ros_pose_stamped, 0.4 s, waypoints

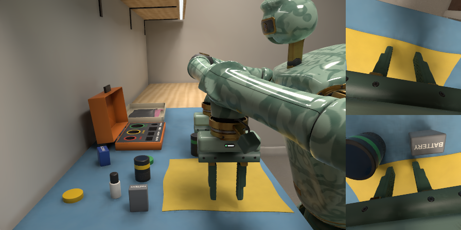R 437 91 797, 0 0 -100, -100 -5 0, 35. L 425 313 813, 0 1 -100, 100 5 0, 41. Base. Camera 478 777 1087, 10 -96 -24, -99 -10 -3
right_pose: {position: {x: 0.4366, y: 0.0913, z: 0.7970}, orientation: {x: -0.724, y: 0.689, z: 0.000, w: 0.003}}
right_gripper: {position: 0.0345}
left_pose: {position: {x: 0.4250, y: 0.3128, z: 0.8126}, orientation: {x: -0.688, y: -0.725, z: -0.005, w: 0.003}}
left_gripper: {position: 0.0406}
base: {forward: 0.0000, left: 0.0000, turn_left: 0.000}

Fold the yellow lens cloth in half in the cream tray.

right_pose: {position: {x: 0.4370, y: 0.0914, z: 0.7912}, orientation: {x: -0.725, y: 0.689, z: 0.000, w: 0.002}}
right_gripper: {position: 0.0244}
left_pose: {position: {x: 0.4254, y: 0.3126, z: 0.8083}, orientation: {x: -0.688, y: -0.725, z: -0.005, w: 0.002}}
base: {forward: -0.0001, left: 0.0002, turn_left: 0.000}
